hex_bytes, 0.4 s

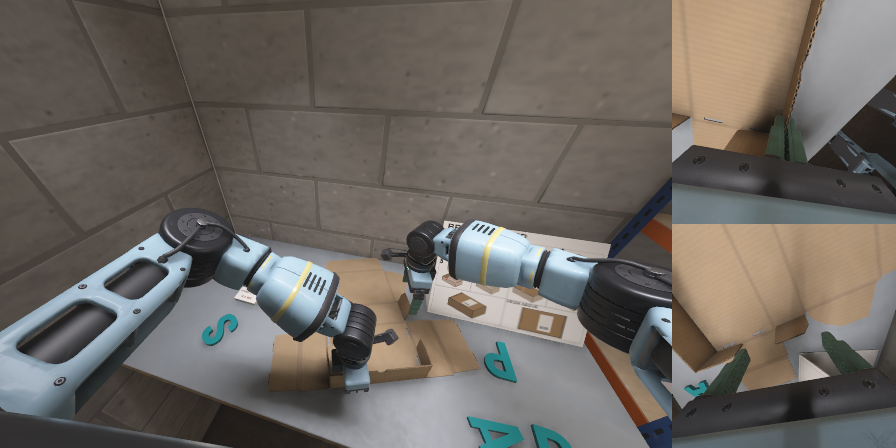R 216 545 415, 0 100 1, 9 -1 100, 100. L 37 603 222, 1 100 1, 10 1 -100, 3. Base. Camera 660, 0 58 81, 100 0 0

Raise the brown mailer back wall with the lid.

7FB8C798D8038055B716D800800800800800800FF3800800800
